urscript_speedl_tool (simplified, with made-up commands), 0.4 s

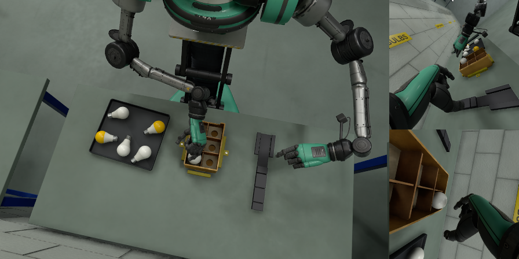R -43 957 210, -65 61 -46, 57 -1 -82, 42, tips 15 8 124, 15 86 125, 6 44 74, -10 40 66, -21 39 59. L 320 908 178, -38 93 -3, 92 38 5, 43, tips 15 -7 124, 15 -86 126, 7 -44 74, -10 -40 66, -21 -39 59. Base. Camera 1941, -1 96 29, 100 1 0

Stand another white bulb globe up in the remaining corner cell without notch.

right: speedl(in_tool([-0.006, -0.156, 0.134, 0.00, 0.12, -0.04]), a=5)
right: rq_move(143)
right: set_thumb([0.000, 0.000, 0.000])
right: set_index([0.000, 0.000, 0.000])
right: set_middle([0.000, 0.000, 0.000])
right: set_ring([0.000, 0.000, 0.000])
right: set_little([0.000, 0.000, 0.000])
left: speedl(in_tool([0.000, 0.000, 0.000, 0.00, 0.00, 0.00]), a=5)
left: rq_move(141)
left: set_thumb([0.000, 0.000, 0.000])
left: set_index([0.000, 0.000, 0.000])
left: set_middle([0.000, 0.000, 0.000])
left: set_ring([0.000, 0.000, 0.000])
left: set_little([0.000, 0.000, 0.000])
set_base([0.000, 0.000, 0.000])
